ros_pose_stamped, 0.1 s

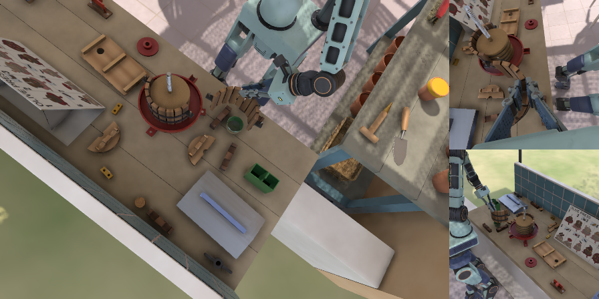R 329 123 220, 20 -59 -78, -95 -31 -1, 12. Base. Camera 774 256 1019, -29 -6 -96, -67 73 16
pose: {position: {x: 0.3292, y: 0.1234, z: 0.2203}, orientation: {x: 0.763, y: -0.556, z: 0.269, w: 0.190}}
gripper: {position: 0.0115}
base: {forward: 0.0000, left: 0.0000, turn_left: 0.000}

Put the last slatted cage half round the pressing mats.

pose: {position: {x: 0.3126, y: 0.0689, z: 0.2403}, orientation: {x: 0.761, y: -0.557, z: 0.269, w: 0.193}}
gripper: {position: 0.0003}
base: {forward: -0.0001, left: 0.0001, turn_left: 0.000}
